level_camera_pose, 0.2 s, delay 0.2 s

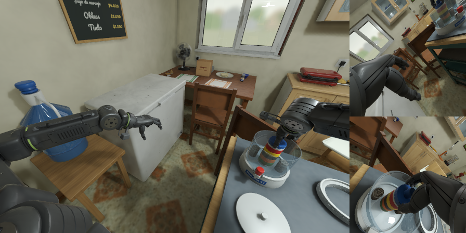R 398 369 352, 0 100 0, 76 0 65, 46, tips 10 10 104, 20 68 105, 5 69 105, -9 35 47, -18 35 43. L -102 400 436, 25 95 18, -77 30 -56, 72, tips 12 3 104, 20 -81 105, 5 -82 105, -9 -34 55, -18 -33 50. Base. Head 30 35. Camera 558, 0 58 81, 100 0 0
R600592338500600500576500565046t500500500i500500500m500500500r500500500l500500500 L475600359525595518423530444072t500500500i500500500m500500500r500500500l500500500 B500500500 E500500

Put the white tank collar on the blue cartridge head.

R600592338500600500570500571031t506525496i499488498m499485496 Lm500499500r500500499
